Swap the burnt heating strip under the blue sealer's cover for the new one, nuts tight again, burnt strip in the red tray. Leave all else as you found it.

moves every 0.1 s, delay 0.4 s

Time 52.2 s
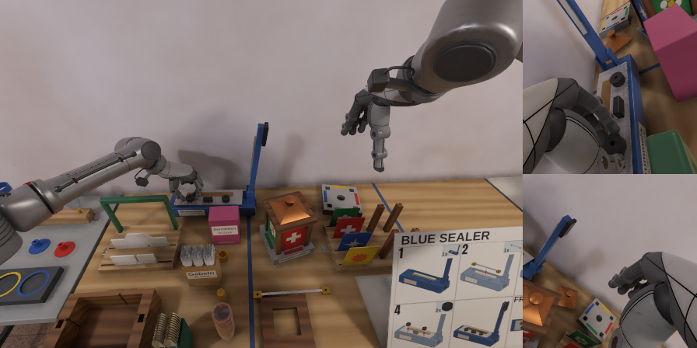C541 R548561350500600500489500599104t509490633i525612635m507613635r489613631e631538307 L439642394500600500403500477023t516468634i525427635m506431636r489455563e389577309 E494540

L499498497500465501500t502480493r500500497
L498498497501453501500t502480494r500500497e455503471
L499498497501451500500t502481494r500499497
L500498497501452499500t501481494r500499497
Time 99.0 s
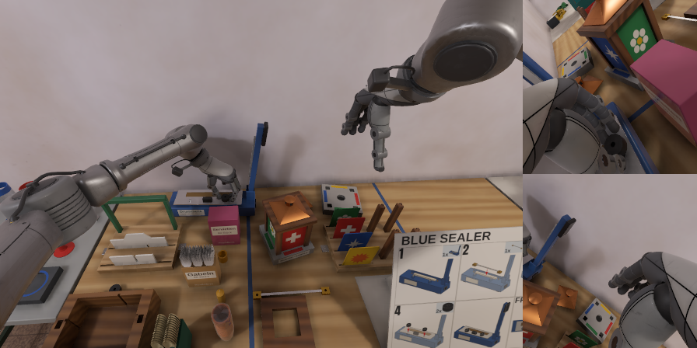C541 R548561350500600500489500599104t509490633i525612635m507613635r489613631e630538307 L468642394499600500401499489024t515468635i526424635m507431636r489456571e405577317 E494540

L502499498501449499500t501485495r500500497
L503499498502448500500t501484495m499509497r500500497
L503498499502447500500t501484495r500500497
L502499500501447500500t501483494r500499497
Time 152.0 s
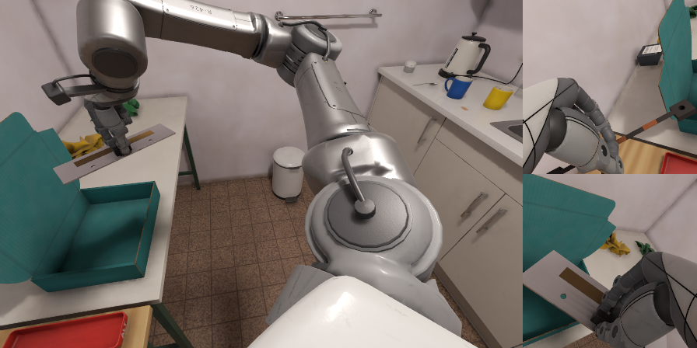C542 R429567353500600500423500564007t517539634i525562635m506561635r489547560e523531378 L369574263503599516583507445000t519456622i520442623m507453575r489456567e377510154 E446541

Rt501515495
Rt501515495
Rt501515495
Rt501515495
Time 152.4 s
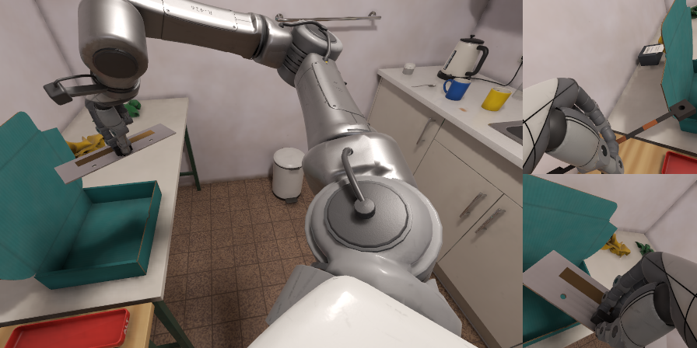C542 R429567354500600500424500564007t517539634i525562635m506561635r489547560e524532379 L369575265503599517583507445000t519456622i520442623m507453575r489456567e377510157 E446541

Rt501515495 E503500
Rt501515495 E516500
Rt501515495 E538500
Rt501515495 E566500
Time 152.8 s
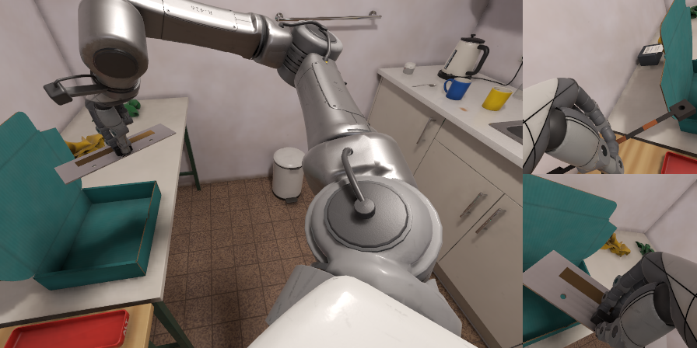C542 R429567354500600500424500564007t517539634i525562635m506561635r489547560e524532379 L369575264503599517583507445000t519456622i520442623m507453575r489456567e377510157 E446541

Rt501515495 E595501
Rt500515495 E620501
Rt500515495 E642502
Rt500515495 E658502
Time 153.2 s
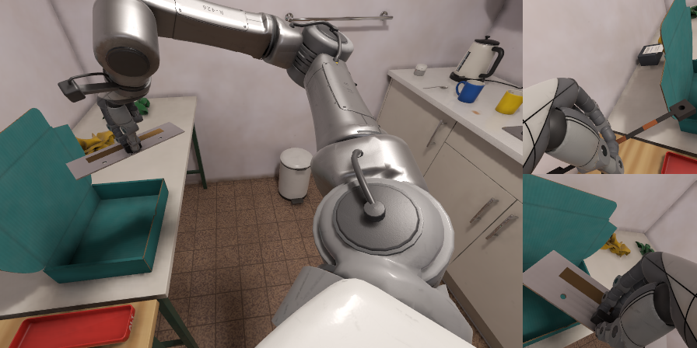C542 R440567360500600500430500571007t517539634i525562635m506561635r489547560e537532376 L373575276505599516578507437000t519456622i520442623m507453575r489456567e371510168 E451541

Rt500515495 E668502
Rt500515495 E672502
Rt500515495 E669502
Rt500515495m500493497 E660502
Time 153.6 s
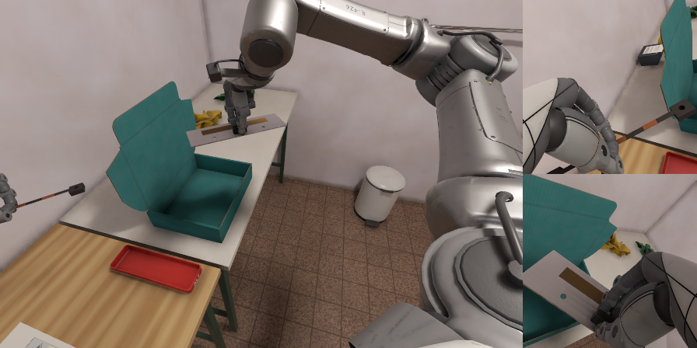C542 R511567373500600500474500596007t517539634i525562635m506561635r489547560e604532340 L411575333512599512537507407000t519456622i520442623m507453575r489456567e356509240 E480542

Rt500515495 E644501
Rt500515495 E623501
Rt500515495 E597501
Rt500515495 E568501
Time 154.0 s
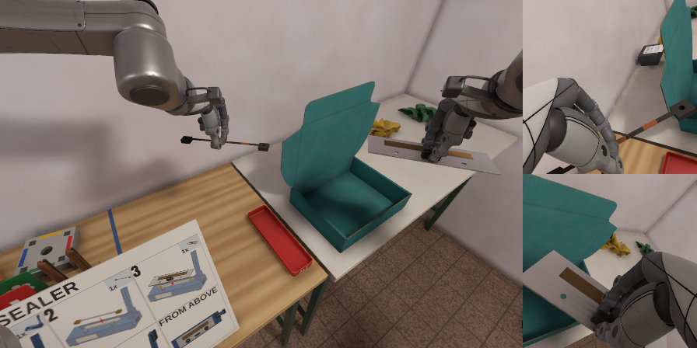C543 R603567330500600500545500589007t517539634i525562635m506561635r489547560e650531244 L502574367517599501466507406000t519456622i520442623m507453575r489456567e399509334 E522542

Rt500515495
Rt500515495
Rt500515495
Rt500515495
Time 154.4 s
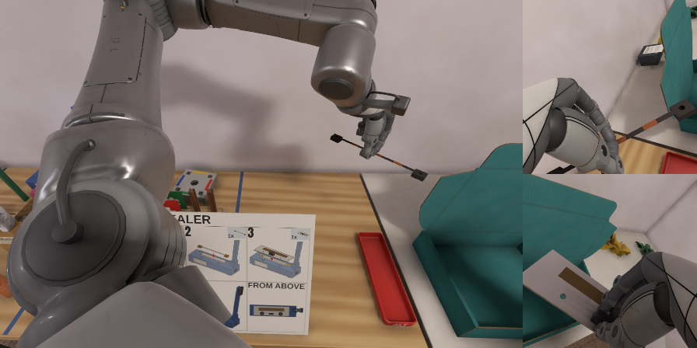C543 R638567266500600500583500555007t517539634i525562635m507562635r489547560e636531168 L569574349515599492424507436000t519456622i520442623m507453575r489456567e463509372 E552542

Rt500515495m499492496
Rt500515495
Rt500515495
Rt500515495 L499504498500502501500
